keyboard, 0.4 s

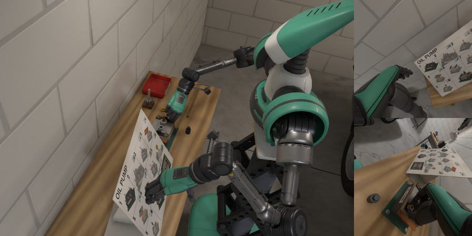R 89 1049 1152, -31 95 6, -18 1 -98, 3, tips 13 33 124, 16 58 125, 7 44 70, -10 40 62, -21 39 56. L 68 789 554, 0 100 0, 100 0 -9, 96, tips 15 12 123, 21 -106 124, 4 -106 125, -13 -107 122, -28 -104 102. Base. Camera 1132, 7 67 74, 99 -11 0

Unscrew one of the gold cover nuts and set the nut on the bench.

R> d2 f1 s1 q44 x3 index 1 -2 0 middle 0 0 -3 ring 0 1 0 little 0 1 -2
